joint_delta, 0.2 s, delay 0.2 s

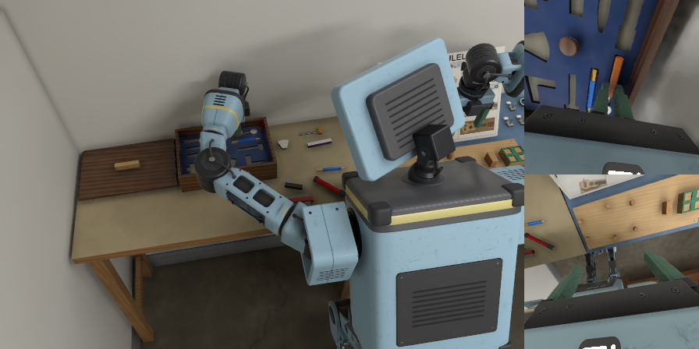R joints -2 136 82 119 -40 98 -104, 322 -174 272, 0 0 -100, 0 -100 0, 110. L joints 130 51 -90 73 -87 97 -67, 602 407 66, 0 0 -100, 100 2 0, 11. Torso joints 331. Base. Camera -473 448 1183, 62 -7 -79, -14 -99 -3

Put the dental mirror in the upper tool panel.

L499498498500497501502515 B500500500
